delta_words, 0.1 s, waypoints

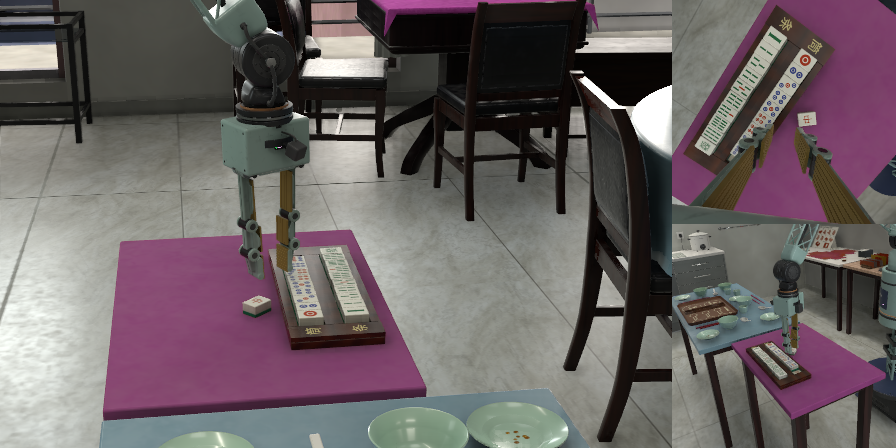R -109 663 1676, 1 100 1, -81 2 -58, 43. Base. Camera 736, 0 34 94, 100 0 0

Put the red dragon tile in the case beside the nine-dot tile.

R left 17 down 10 near 48 tipnear 1 ccw 13 tipleft 1 B500501500
